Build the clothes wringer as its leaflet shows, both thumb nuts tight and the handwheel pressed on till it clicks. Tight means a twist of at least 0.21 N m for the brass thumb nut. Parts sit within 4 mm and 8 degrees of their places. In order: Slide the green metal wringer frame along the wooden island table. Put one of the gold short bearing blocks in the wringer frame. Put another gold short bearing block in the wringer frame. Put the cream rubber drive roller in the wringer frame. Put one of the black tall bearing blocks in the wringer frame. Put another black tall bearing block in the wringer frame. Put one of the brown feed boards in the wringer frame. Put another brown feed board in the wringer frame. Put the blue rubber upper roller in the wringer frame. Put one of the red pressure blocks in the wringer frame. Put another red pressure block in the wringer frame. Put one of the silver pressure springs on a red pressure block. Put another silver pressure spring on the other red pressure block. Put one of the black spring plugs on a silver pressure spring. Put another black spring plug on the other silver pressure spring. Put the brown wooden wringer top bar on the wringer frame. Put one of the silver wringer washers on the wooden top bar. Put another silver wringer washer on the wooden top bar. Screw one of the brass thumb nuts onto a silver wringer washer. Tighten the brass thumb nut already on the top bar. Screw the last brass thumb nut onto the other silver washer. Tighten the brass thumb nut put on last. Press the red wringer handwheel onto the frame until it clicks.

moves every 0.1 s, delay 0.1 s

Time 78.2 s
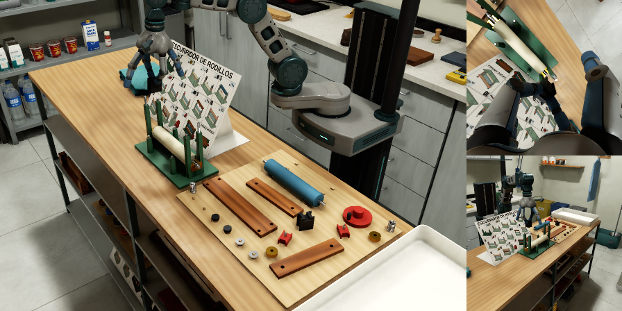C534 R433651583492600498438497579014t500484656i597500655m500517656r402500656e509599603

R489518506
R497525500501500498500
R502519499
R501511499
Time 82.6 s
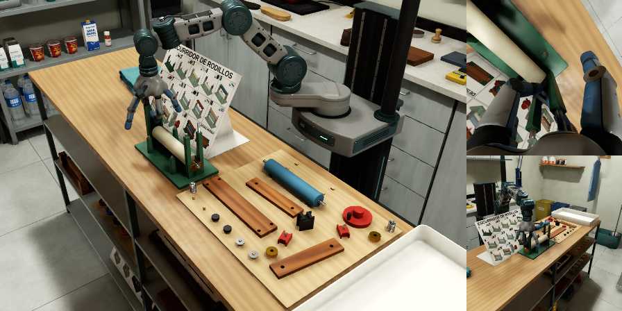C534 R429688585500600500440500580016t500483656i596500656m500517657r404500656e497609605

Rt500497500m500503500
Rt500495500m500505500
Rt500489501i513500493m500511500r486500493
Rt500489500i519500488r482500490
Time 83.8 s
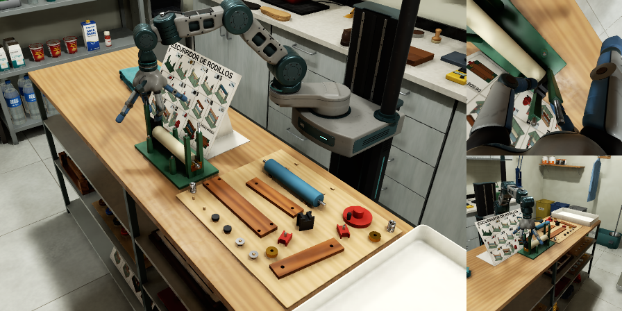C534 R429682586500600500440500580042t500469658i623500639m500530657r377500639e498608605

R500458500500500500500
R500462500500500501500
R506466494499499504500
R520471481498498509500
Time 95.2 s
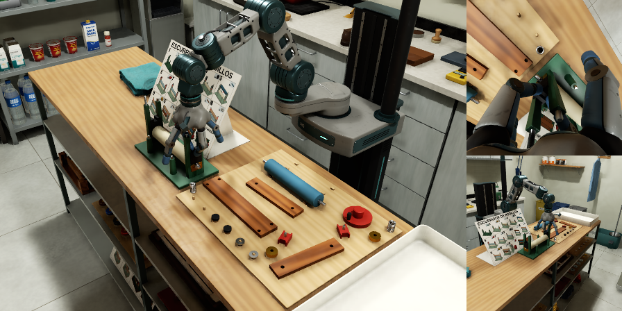C534 R467688536500600500439500579015t500484656i597500655m500517656r403500655e519599579

Rt500498500m500502500
Rt500496500m500504500
Rt500489500i508500496m500511499r492500496
Rt500482501i514500492m500517500r486500492
Rt500487501i519500488m500513500r481500488
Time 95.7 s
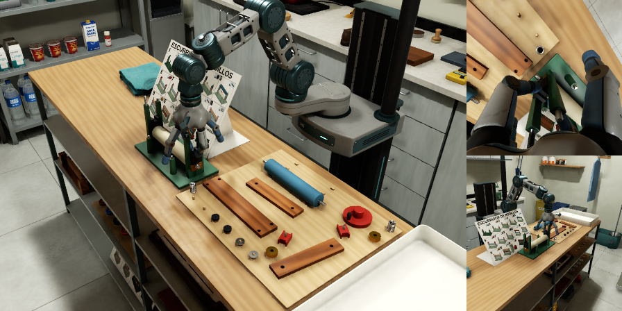C534 R467688536500600500439500579031t500475656i601500654m500525656r399500654e520599579

Rt500494501i516500489m500507501r484500489
Ri512500491r488500491
Ri508500494r492500494
R500493500i505500496r495500496
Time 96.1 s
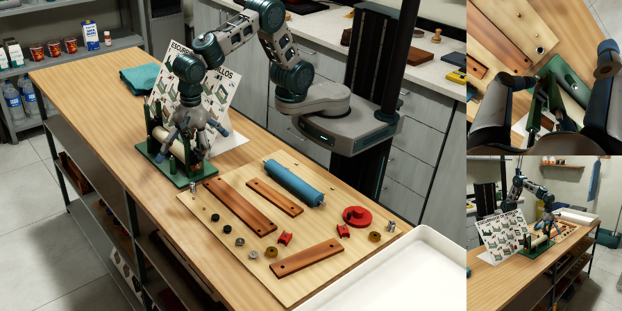C534 R467688536500600500439500579051t500465657i620500641m500535657r380500641e519599579

R500480500
R500467500
R500460501i501500499r499500499
R500457501
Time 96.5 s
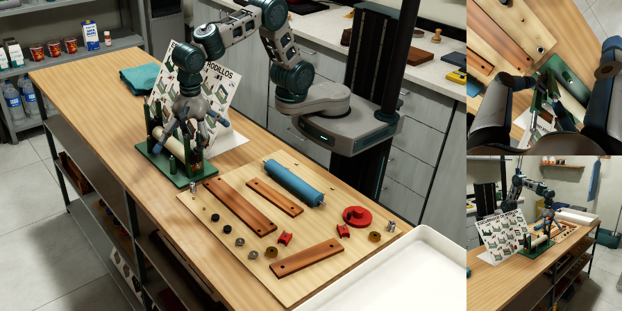C534 R467678536500600500439500579051t500465657i623500639m500535657r377500639e521598580

R500456500
R508458496499497503500
R522464490495493507500
R537480484496484506500
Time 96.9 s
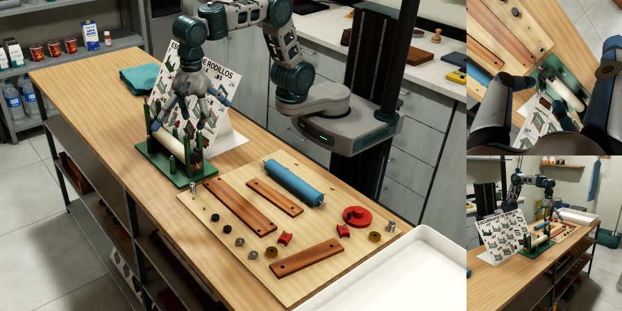C534 R469660535496600498437499578051t500465657i624500638m500535657r376500638e525596582

R546503479501474501500
R548524475505467496500
R547535476506464495500e504502490
R544538480504463496500
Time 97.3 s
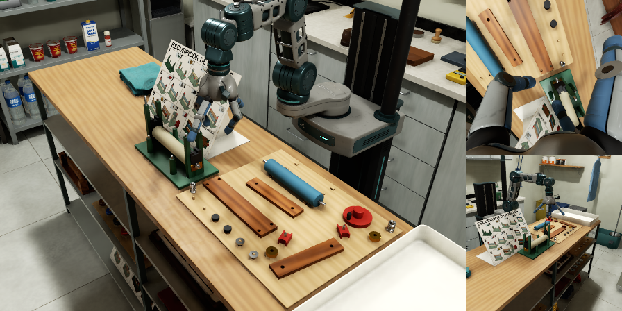C534 R488663526497600498412499547051t500465657i624500638m500535657r376500638e536592584

R540537482502463498500
R539537482501463499500
R539537482500462499500
R538536483499462499500
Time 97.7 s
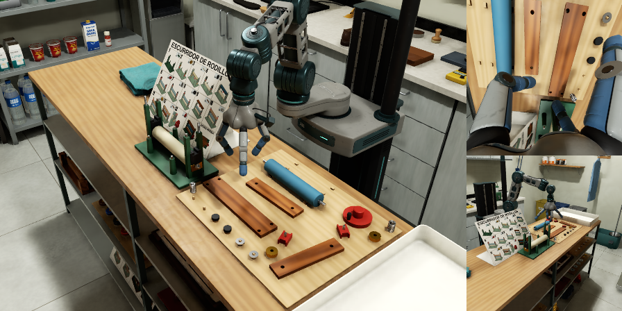C534 R506680518500600501400500493051t500465657i624500638m500535657r376500638e538593579

R537536483499463500500
R536534484500467500500
R533532485500474500500
R524526489499483500500
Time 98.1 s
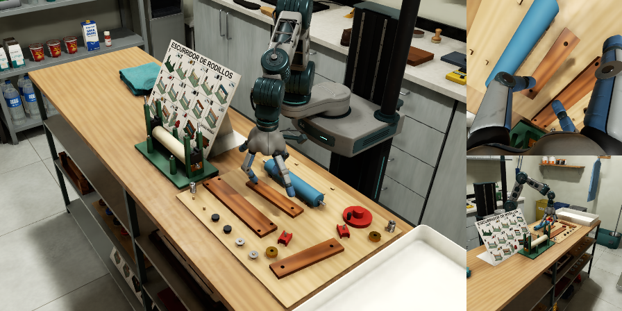C534 R522695511500600501417500444051t500465657i624500638m500535657r376500638e540595572

R512519495499492500500
R504511498
R501505500500500499500
R500502500
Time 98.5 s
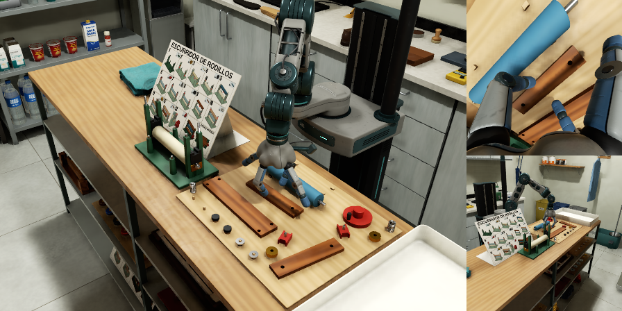C534 R527702508500600500424500435051t500465657i624500638m500535657r376500638e542597566

hold
hold
hold
R501509501
R501518501499500501500
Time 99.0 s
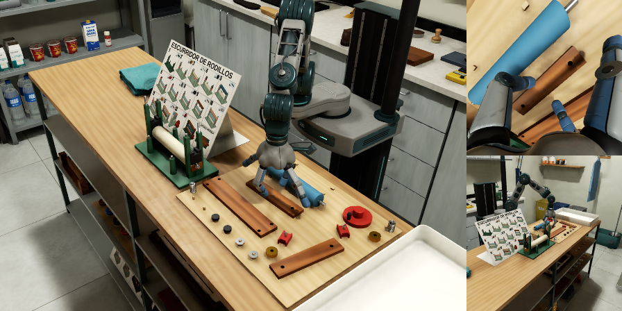C534 R527703508500600500424500435051t500465657i624500638m500535657r376500638e541597566

R501519501
R500514501
R500507500
R500503500
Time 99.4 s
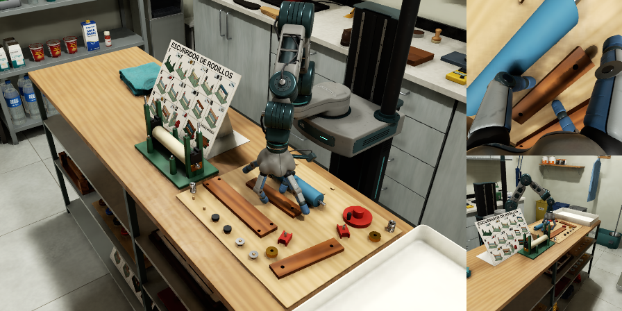C534 R527709509499600500424499435051t500466657i624500638m500535657r376500638e541598563

hold
Rt500499501
R500503500500500500500t500504501m500496501
Rm500496500
Rt500505500m500495500
Rt500506500m500494500
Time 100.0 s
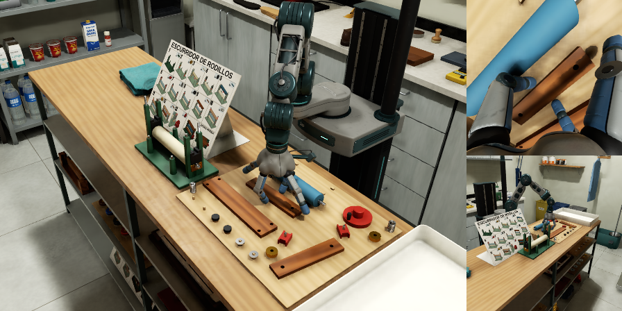C534 R527709509500600500424500435048t500467658i624500638m500533658r376500638e541598563

Rt500502499m500499499
Rt500508497i498500502m500488496r503500502
Rt500515493i495500504m500477489r505500504
Rt500517493i502500498m500473487r498500498
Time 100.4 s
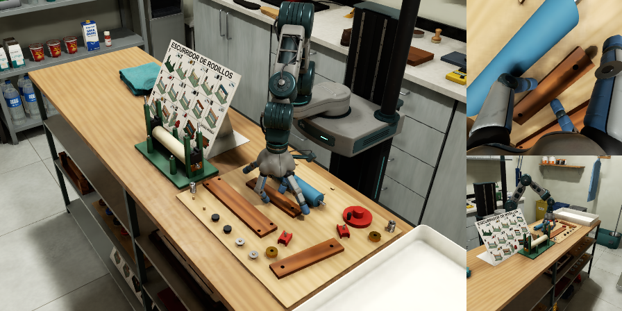C534 R527709509500600500424500435041t500470657i624500638m500530657r377500638e541599563

Rt500515494
hold
hold
hold
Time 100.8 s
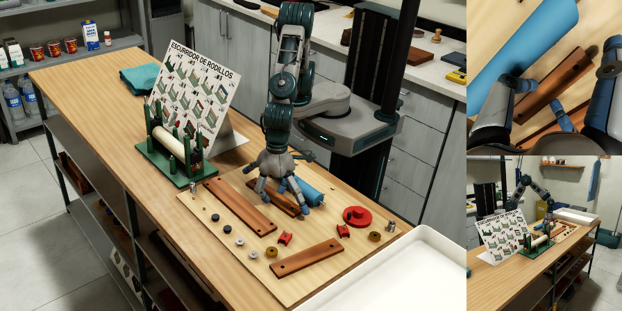C534 R527710509500600499424499435038t500472656i625500637m500529656r375500637e541599563

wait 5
R500488500
R500472500
R500453500
R500441501
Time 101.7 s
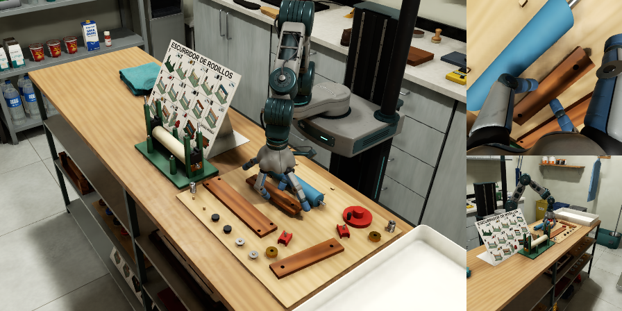C534 R527704508500600499424499435038t500471656i625500637m500528656r375500637e542597566

R499435500
R498433500
R497433501499500501500
R492435504498500502500e502496519
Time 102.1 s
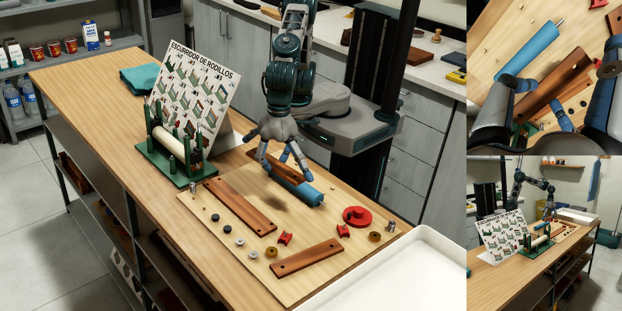C534 R527678509500600499424499435038t500471656i625500637m500528656r375500637e545592576

R477450513496502503500
R460468521496504503500
R447485526497505502500
R442495529499505502500
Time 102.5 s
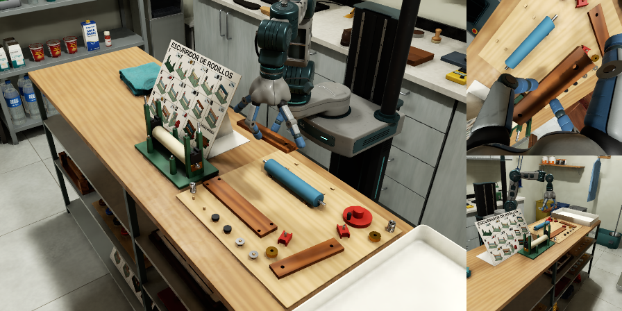C534 R517656514496600493422492437038t500471656i625500636m500528656r375500637e544591586

R439500530500504502500
R440500530500503502500
R440500530500503503500
R440500531500503503500
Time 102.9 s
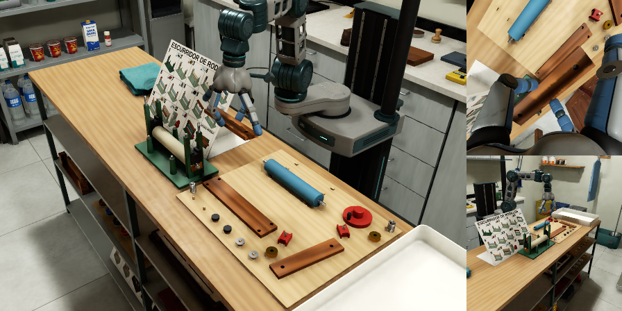C534 R492655526493599493419490442038t500471656i625500636m500528656r375500637e537591590

R440500530500502503500
R440501530500501503500
R441505530500501503500
R442512529
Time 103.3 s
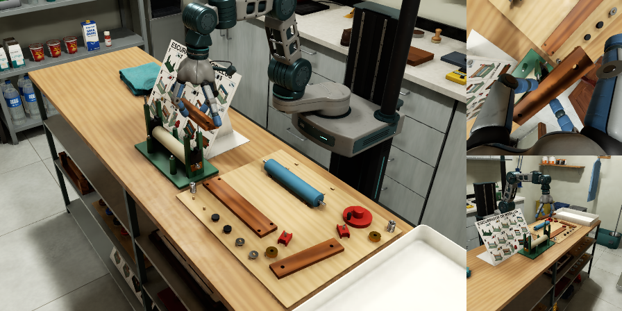C534 R466655539490599493418487444038t500471656i625500636m500528656r375500637e527594591

R447525525502500500500
R455539521503498498500
R467551515504499495500
R478556510504500492500
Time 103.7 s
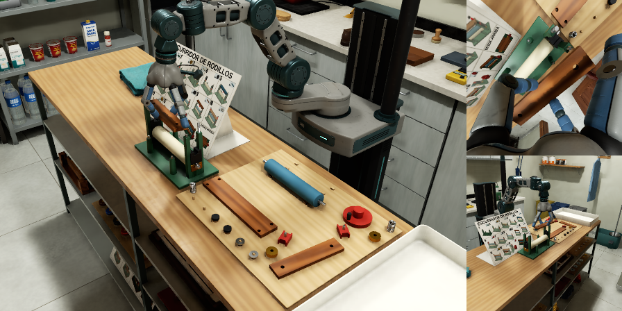C534 R443665550491599495418490443038t500471656i625500636m500528656r375500637e512601590

R489551504503500494500
R497541500502500497500
R501525499
R501514499
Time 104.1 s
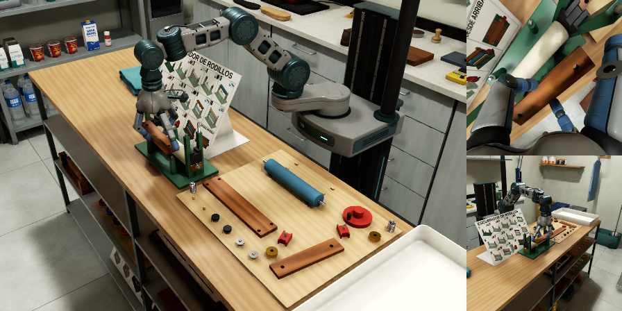C534 R437686553500600500418500443038t500471656i625500636m500528656r375500637e501611586

R501506500
R500502500
hold
hold
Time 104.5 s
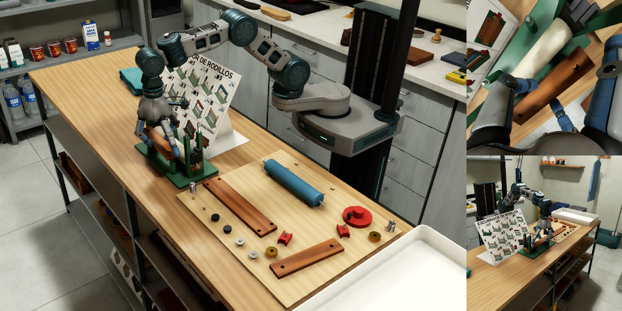C534 R437690553500600500418500443038t500471656i625500636m500528656r375500637e500611586

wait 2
R500501500
R500502500
R500503500
R500504500
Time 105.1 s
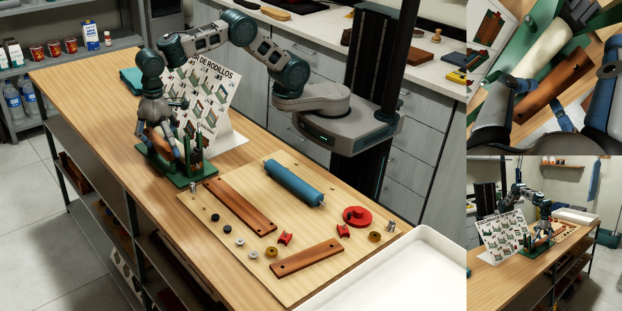C534 R437691553500600500418500443038t500471656i625500636m500528656r375500637e500611586

R500505500
R500504500
R500503500
R500503500
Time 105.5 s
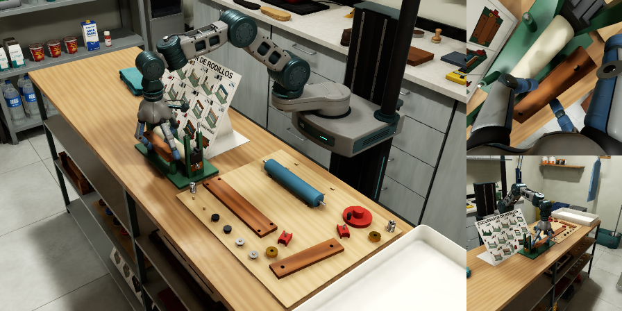C534 R437693553500600500418500443038t500471656i625500636m500528656r375500637e500612585

hold
R500502500
R500500500
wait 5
Rt500508498m500487495
Rt500499500m500499500
Rt500498500m500502500
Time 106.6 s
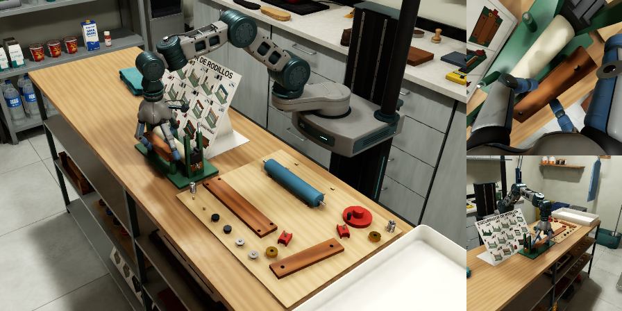C534 R437693553500600500418500443038t500471657i625500636m500528656r375500637e500612585

Rt500496500m500504500
Rt500493500m500508500
Rt500493500i499500501m500509500r501500501
Rm500506500
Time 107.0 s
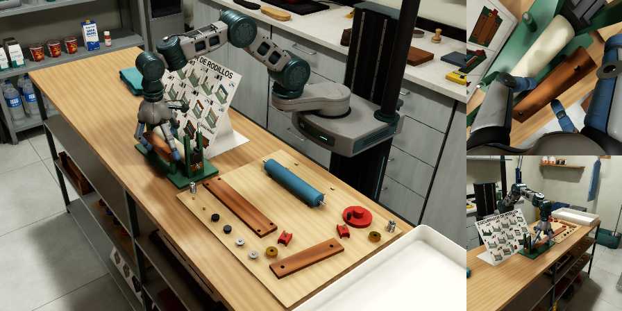C534 R437693553500600500418500443048t500466657i625500636m500533657r375500637e500612585

Rt500497501
R501493500
R501481500t500497501
R500467500499500501500t500499500
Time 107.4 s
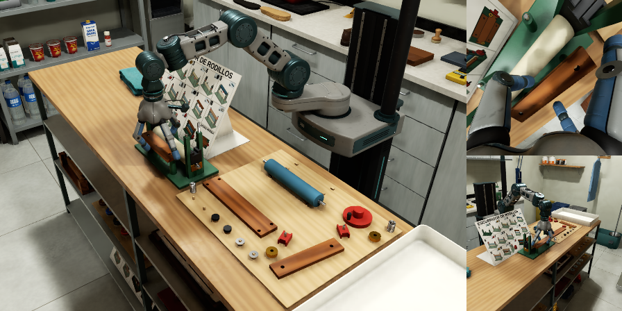C534 R437692553500600500418500443058t500462657i624500637m500539657r376500638e500612586

R500455500498500504500m500500501
R506448496497498507500
R515445487497495508500
R526453475497491507500
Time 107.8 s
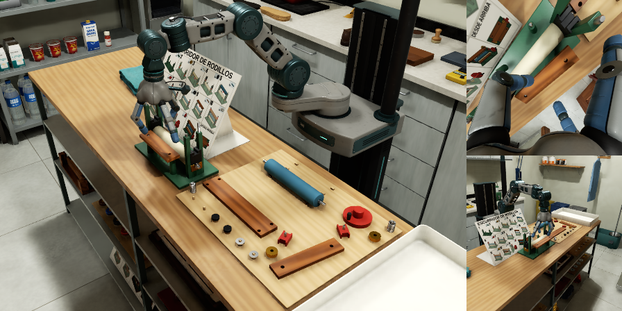C534 R438675552494600497419493442060t500461657i624500637m500539658r376500638e506605588

R537469463499487504500
R545485456500484501500
R547494453501482499500
R547499453502481499500
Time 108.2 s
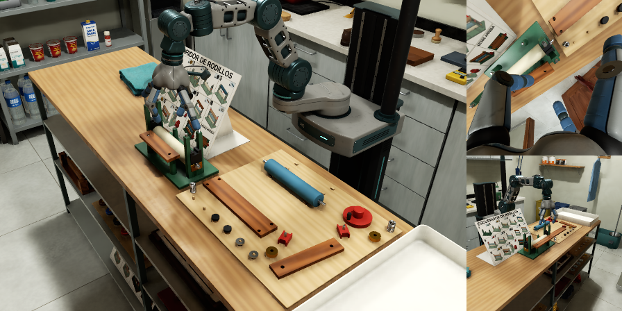C534 R453660538488599492431486429060t500461657i624500637m500539658r376500638e519598586

R547500453502480499500
R548500452501480500500
R548500453501481500500
R548500454501481500500
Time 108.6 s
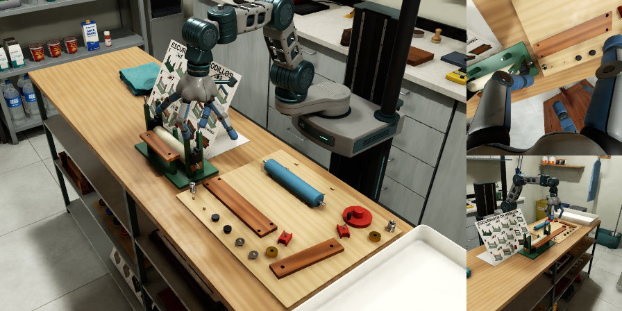C534 R473660518490599492454488412060t500461657i624500637m500539658r376500638e527597577

R547500453500480500500
R547503453500480500500
R547507453501481500500
R546514454502482500500
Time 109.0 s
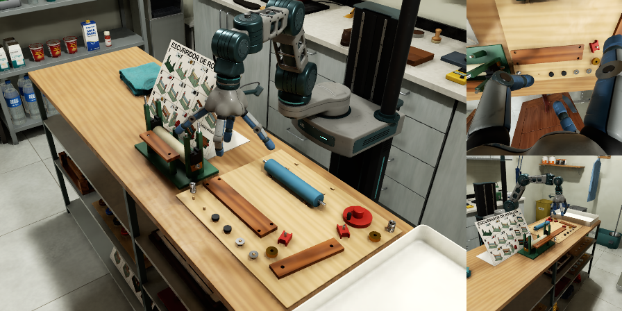C534 R494660498493599490482489402060t500461657i624500637m500539658r376500638e534598567

R545520455503482499500
R543527457503483498500e509520463
R541532459503483498500e509523462
R539536460503484499500e512526461
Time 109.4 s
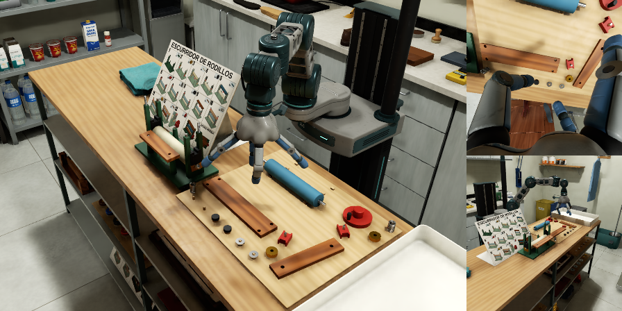C534 R513668479496600493508494401060t500461657i624500637m500539658r376500638e539604551

R539538461503484499500
R538540462502484499500
R537541463501485500500
R535539465500487500500
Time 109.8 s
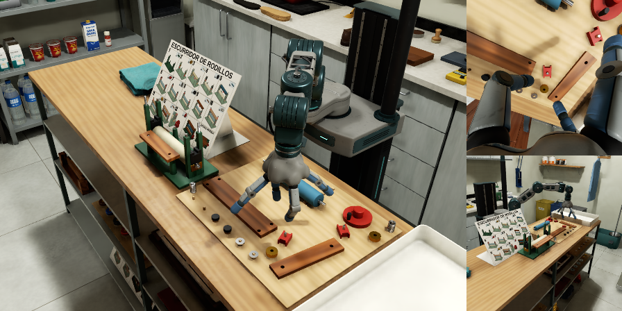C534 R530684462499600498532499405060t500461657i624500637m500539658r376500638e546616534

R531534469500489500500
R521527478500493500500
R510520488500497500500
R503512496
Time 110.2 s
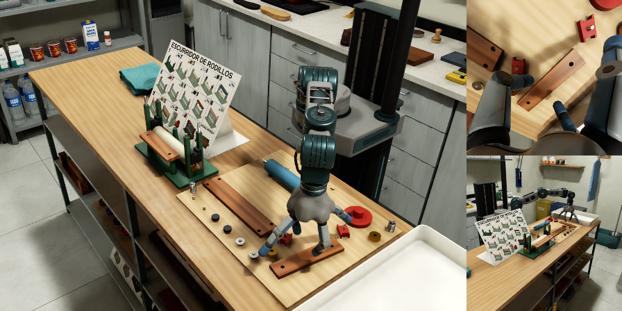C534 R544699449500600500547500412060t500461657i624500637m500539658r376500638e554630521

R500505499
R500501500
hold
hold
